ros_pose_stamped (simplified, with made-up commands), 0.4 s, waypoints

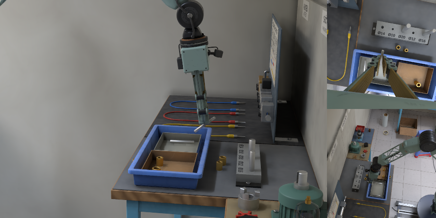R 900 53 134, 15 2 -99, 1 -100 -2, 8. Camera 974 -1686 609, -11 96 -25, 99 12 1
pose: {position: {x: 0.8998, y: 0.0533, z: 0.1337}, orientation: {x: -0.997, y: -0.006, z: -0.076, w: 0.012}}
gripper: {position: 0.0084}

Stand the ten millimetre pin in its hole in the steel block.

pose: {position: {x: 0.9664, y: 0.0347, z: 0.1275}, orientation: {x: -0.955, y: -0.006, z: -0.297, w: 0.008}}
gripper: {position: 0.0000}
